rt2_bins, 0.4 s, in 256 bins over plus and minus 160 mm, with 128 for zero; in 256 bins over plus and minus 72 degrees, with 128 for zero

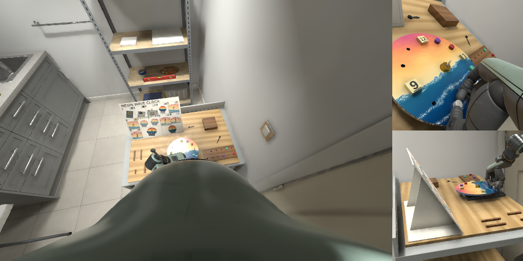R 410 109 54, 0 0 -100, 43 -90 0, 4, tips 22 39 129, 25 71 131, 8 54 76, -13 51 67. Base. Camera 99 -3 968, 53 -2 -85, -4 -100 0

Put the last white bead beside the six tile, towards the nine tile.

0 129 126 142 128 128 128 229 128 123 128 127 132 128 128 128 128 128 128 128 128 128 128
